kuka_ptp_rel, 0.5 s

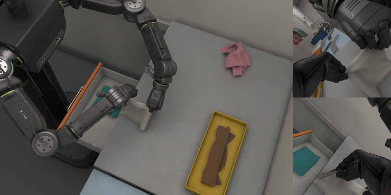R joints 58 30 -66 101 81 -68 -29, 460 1 985, 0 0 -100, 0 100 0, 0, tips 12 30 105, 20 41 105, 6 43 105, -9 36 47, -18 35 43. L joints 84 19 -98 64 120 -54 -57, 580 3 984, 0 0 -100, 0 100 0, 0, tips 12 -30 106, 19 -41 105, 6 -43 106, -8 -36 47, -18 -35 43. Torso joints 794. Base. Camera 806 -534 2172, -20 42 -88, 91 41 -1

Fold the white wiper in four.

R: PTP_REL {A1 -0.61, A2 11.20, A3 -1.02, A4 16.04, A5 1.03, A6 2.05, A7 6.34}
L: PTP_REL {A1 4.01, A2 1.80, A3 -3.76, A4 16.30, A5 -5.52, A6 7.73, A7 14.93}
SET_torso({t1 -1.2})
